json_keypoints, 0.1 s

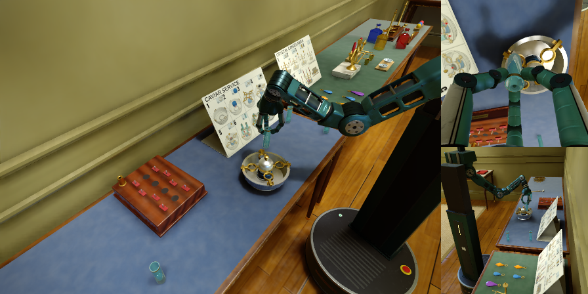R 395 -404 203, 0 0 -100, 44 90 0, 22, tips 0 -19 152, 17 10 152, -17 10 152. Base. Camera 943 159 788, -38 -65 -66, -84 54 -4
{"arm": {"points": [394.8, -404.4, 322.5, 385.4, -423.0, 202.6, 403.9, -385.7, 202.5], "thumb": [0.0, -19.0, 151.7], "index": [16.6, 9.6, 152.0], "middle": [-16.5, 9.5, 152.1]}, "base": [0.0, 0.0, 0.000]}

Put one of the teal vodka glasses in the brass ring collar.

{"arm": {"points": [414.3, -393.3, 321.8, 409.0, -405.5, 201.8, 419.1, -380.8, 201.8], "thumb": [0.0, -7.7, 146.5], "index": [0.9, 0.7, 143.3], "middle": [-0.6, -0.4, 143.1]}}
